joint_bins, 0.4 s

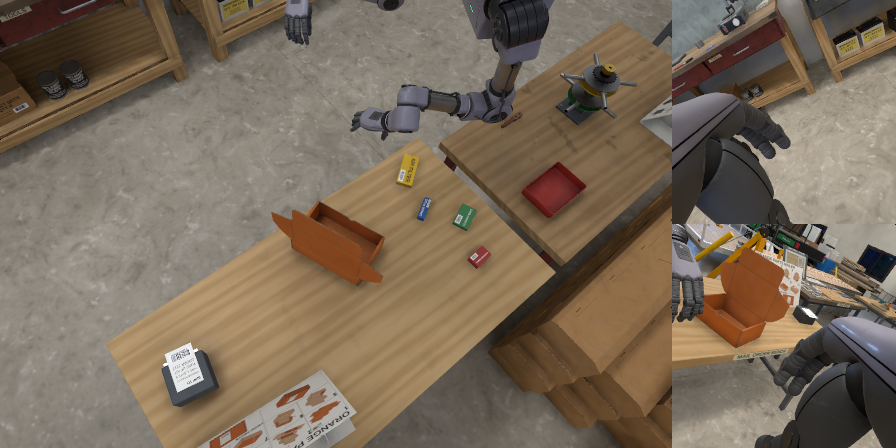R joints 25 11 100 65 -102 -41, 511 -168 1126, -11 29 -95, 36 90 24, 46, tips 15 16 124, 23 77 126, 5 77 125, -14 77 122, -35 78 110. L joints -18 -5 129 30 -86 -42, 330 145 1005, -2 -15 -99, -69 72 -9, 79, tips 15 0 125, 25 -93 126, 5 -94 125, -15 -94 122, -38 -93 108. Torso joints 648. Base. Camera 643 1031 2190, -11 -42 -90, -99 15 5

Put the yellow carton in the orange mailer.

128 128 128 128 128 128 122 128 128 128 128 128 128 128 128 128 128 128 128 128 128 128 70 123 133 106 188 124 210 128 128 128 128 128 128 128 128 128 128 128 128 128 127 128 128 128 128 128
